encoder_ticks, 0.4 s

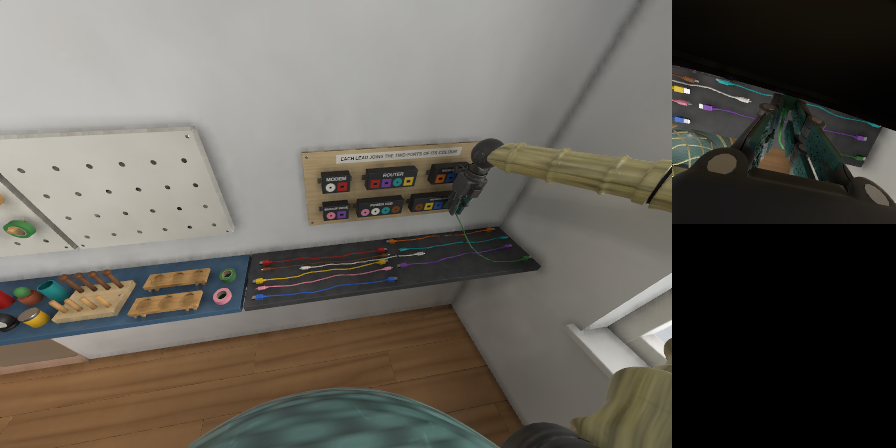R joints 127 67 46 96 -81 -70 22, 756 -543 933, 18 0 -98, 2 -100 0, 14. Torso joints 576. Base. Camera 133 -12 1433, 76 -10 -65, -13 -99 0
3494,2815,2572,3143,1121,1249,2301,14,576,0,0,2048

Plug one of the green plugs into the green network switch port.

3499,2817,2568,3152,1111,1250,2309,30,576,0,0,2048
